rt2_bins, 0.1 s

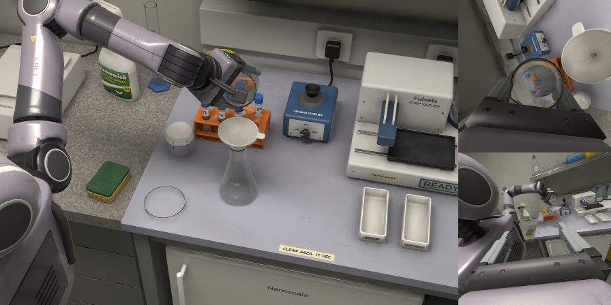R 296 -68 355, -17 98 -10, 98 16 -9, 94. L 339 561 237, 35 64 -68, -50 -48 -72, 74. Camera 580 -441 1102, -18 68 -71, 97 24 -2

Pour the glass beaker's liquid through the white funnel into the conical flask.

0 128 128 128 128 128 128 0 128 128 128 132 127 128 70
